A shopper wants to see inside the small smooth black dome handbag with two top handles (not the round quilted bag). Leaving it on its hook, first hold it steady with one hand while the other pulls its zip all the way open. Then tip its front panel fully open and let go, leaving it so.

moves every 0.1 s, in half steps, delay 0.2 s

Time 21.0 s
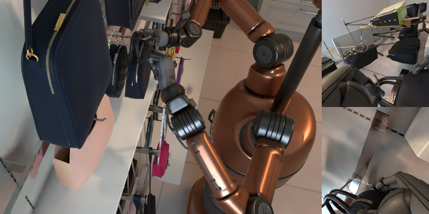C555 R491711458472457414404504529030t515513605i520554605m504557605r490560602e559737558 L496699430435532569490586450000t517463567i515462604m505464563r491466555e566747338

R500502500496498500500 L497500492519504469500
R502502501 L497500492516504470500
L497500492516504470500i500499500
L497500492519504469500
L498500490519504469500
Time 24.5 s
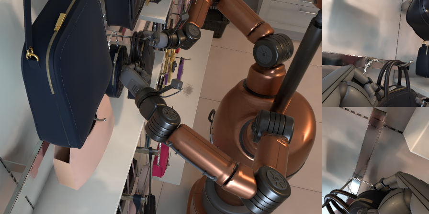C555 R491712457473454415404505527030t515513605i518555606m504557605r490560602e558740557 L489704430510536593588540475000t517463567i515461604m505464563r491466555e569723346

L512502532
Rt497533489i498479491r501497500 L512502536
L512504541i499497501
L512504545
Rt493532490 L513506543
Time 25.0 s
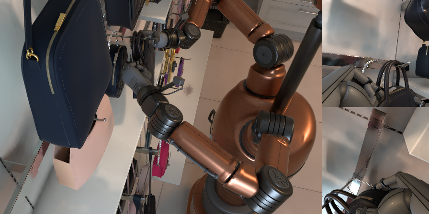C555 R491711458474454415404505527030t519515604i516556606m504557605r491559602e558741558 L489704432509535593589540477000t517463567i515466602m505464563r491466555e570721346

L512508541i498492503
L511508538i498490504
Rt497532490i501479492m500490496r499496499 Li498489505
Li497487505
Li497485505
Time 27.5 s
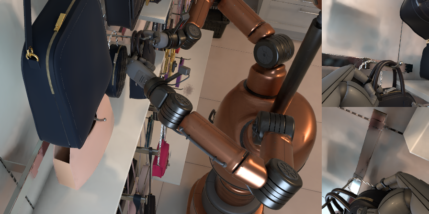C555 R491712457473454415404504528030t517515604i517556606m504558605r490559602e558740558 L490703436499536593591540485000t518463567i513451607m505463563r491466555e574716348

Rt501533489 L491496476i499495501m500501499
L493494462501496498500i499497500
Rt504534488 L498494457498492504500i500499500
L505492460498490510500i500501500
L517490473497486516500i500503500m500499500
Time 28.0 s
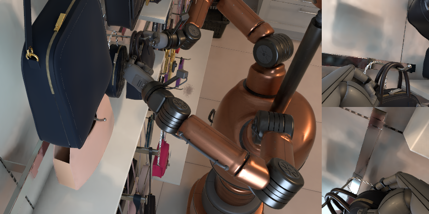C555 R491712457473454415404505527030t515514605i518555606m504557605r490559602e557740557 L489702431499537593592537486000t518463567i513450607m505464562r492467556e575716348

L529490485494484522500i501506499
Rt503534488m500491497 L536490493494482528500i501506499r499499499
L537490495495482531500i501506498
L531490499490484531500i501506498
L523492502487488529500
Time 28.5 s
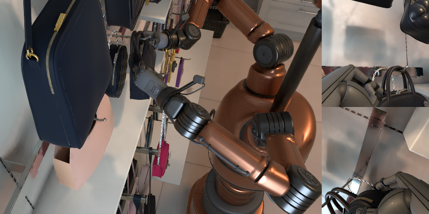C555 R491712457474454415404505527029t519514604i518555606m504557605r490558602e558740557 L495700424475538589582557498000t518463567i514456606m505463562r492466555e589719343

L515494507482492529500i501504499
L507496508479496528500
L503498508477498527500i500501500
L502498510474498528500i499499500
Rt503534488i498481492r501496499 L502498510474498528500
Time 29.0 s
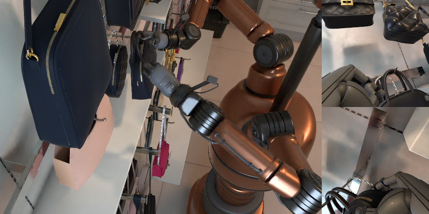C555 R491712457474454415404505527029t519514604i518555606m504556605r490558602e558740557 L499698425458543580563577492000t518463567i515461604m505463562r491466555e592720342

L504498511475498526500
L504498511475498526500
L502500510474498528500
Rt500533489i501481494 L501500512474498528500i500499501
L501500512474498528500
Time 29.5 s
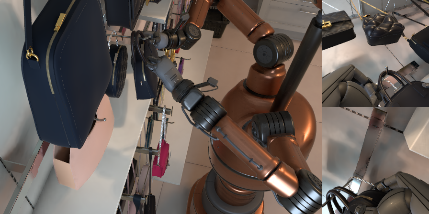C555 R492712457474454415404505527028t521515604i515556605m503556605r491556602e557740557 L499698427445548569544586475000t518463567i515462604m505463562r491466555e591720343

L502500510474498528500
L502500510477496527500i500498501
L502500510477496527500
L502500510474498528500
L504500511474498528500
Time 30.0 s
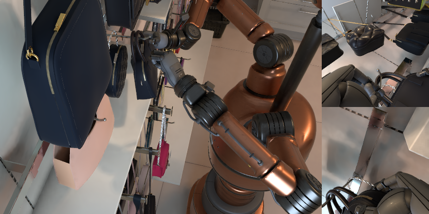C555 R491712457474454415404505527028t522515604i516556606m503556605r491556602e557741557 L499698430429545554519586453000t518463567i515459605m505463562r491466555e590720343

Rt498532489i501480492 L502500510475498526500
L502500510475498526500
L502500510474498528500
L502502510474498528500
L502502510475498526500
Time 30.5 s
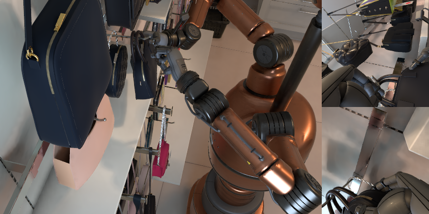C555 R491712457474454415404505527029t521515604i518556606m503556605r491557602e557740557 L500698432417536543498574433000t518463567i515459605m505463562r491466555e589720343

L499500511475496526500
L496500509473496525500
L485502509471498520500
L477504507472496513500
L478504505478496510500
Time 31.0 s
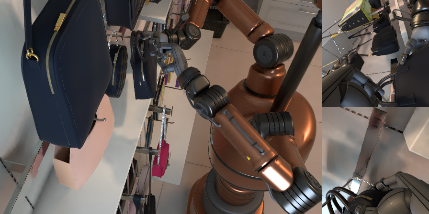C555 R491712457474454415404505527029t521515604i518556606m503556605r491557602e557740557 L498698434409525533485553417000t518463567i515459605m505463562r491466555e586719344

L485502504484498506500
L492500503
hold
hold
L497500503
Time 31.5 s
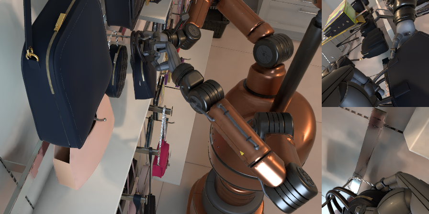C555 R491712457474454415404505527029t521515604i518556606m503556605r491557602e557740557 L494699434407524528484542411000t518463567i515459605m505463562r491466555e583717345

L492502503499498497500
L486504502
L483506503499498497500
L483508503
L488512503500498500500
L494514504
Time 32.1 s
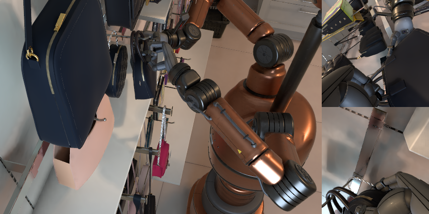C555 R491712457474454415404505527029t521515604i518556606m503556605r491557602e557740557 L492700435407526527486541410000t518463567i515459605m505463562r491466555e582715347

L501514507500500500500
L504512511500502500500
L503510517i500501500
L503508523499504497500
Rt498532489i498479492 L503508528499506497500
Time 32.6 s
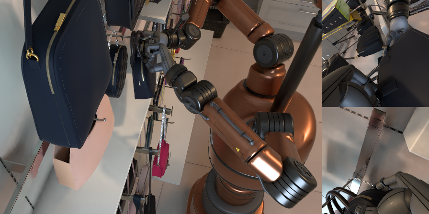C555 R491712457474454415404505527029t521515604i518556606m503556605r491557602e558740557 L490702436407525526486542410000t518463567i515459605m505463562r491466555e582714348

L503508532498508499500t500499500
L503510537498508499500i499497501
Ri501481493 L503510541499508497500
R498500508500500500500 L497500505498498499500i499495502
Li498491504
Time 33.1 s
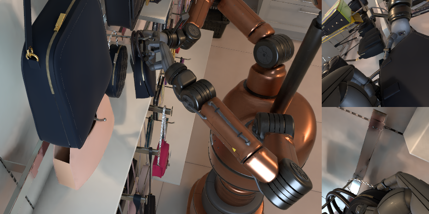C555 R491711458473454415404504528027t521517604i514557606m503557605r491557602e558741558 L491702439408524530482542411000t518463567i516467602m505463562r491466555e578714348

Lt499499500i498493503
Li498492502
Rt497530490i502480493m501491497r501496499
Lt501500500i498490503
L498500508t501501500i498490504
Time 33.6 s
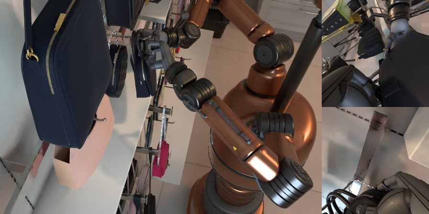C555 R491711458474454415404503528027t520517604i514557606m503557605r491557602e558741558 L490702438407525529483541411000t517462567i515464603m505463562r491466555e580714348

L499498506500502500500i498489504
L502494505i498491503
R501502503498502499500 L506492501501502503500
R501502503498504504500 L512492497502502505500
R503502499499508506500 L516492494504504506500i499495501
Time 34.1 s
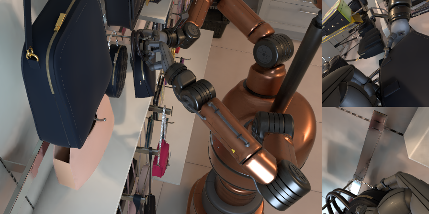C555 R491711458474454415404504528028t520516604i516557606m504557605r491557602e558741558 L490702437408525529483542411000t518463567i514460605m505463562r491466555e579716347

R502502496498510508500 L519492491504504506500i499495501
R500502496500512509500 L519492491501504507500i499497500
R500502496499512511500 L512496492502504505500i499498500
R503502497499510511500 L506498496i501504499
R503502499499510511500 Li501504499
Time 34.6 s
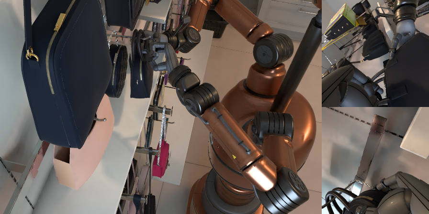C555 R491712458472451417406496534029t519515604i516556606m504557605r491557602e555744556 L494700436407519533477542412000t518463567i514455606m505463562r491466555e579723343

R503502499498508508500
R503502497499506506500 L502500501
R503500499500504504500
R502500501
R502500501t498532489r500497499
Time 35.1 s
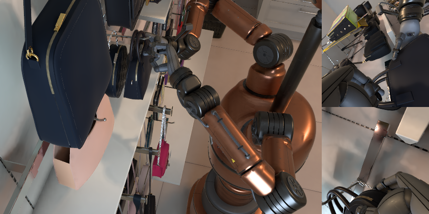C555 R492712457470448420409489541029t520515604i516556606m504557605r491557602e552746553 L494700435408518534477543413000t518463567i515459605m505463562r491466555e578723342

hold
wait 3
L502498501
R503498503
hold
hold
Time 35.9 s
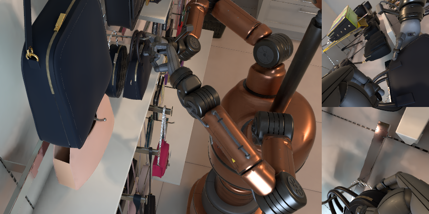C555 R492712457470448420410489541029t520515604i516557606m504557605r491557602e552746553 L494700435408518534477543413000t518463567i515459605m505463562r491466555e579723342

R502500501 L502498501495502502500
L497498501488504503500
L493500501480506504500
L490500502475508506500
L490498502471510506500
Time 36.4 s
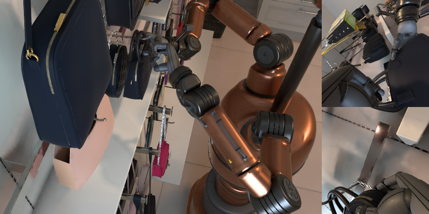C555 R492712457470448420410489541029t520515604i516557606m504557605r491557601e552746554 L494700435408519535473535410000t518463567i515459605m505463562r491466555e573727342

L490498502469512505500
L490500502469512505500
L490502502473508505500
Rt499532488r500498500 L492504503480504504500
L493508501486502502500
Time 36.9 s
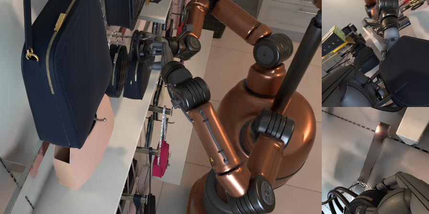C555 R492712457470448420410489541029t520515604i516556606m504557605r491557601e552746554 L491700436410523538463509408000t518463567i515459605m505463562r491466555e562731345

L497510503491504500500
R502500501 L501510507
L502508510500504500500
L505508513500506500500
Rt498532489r500496499 L505508518501508498500
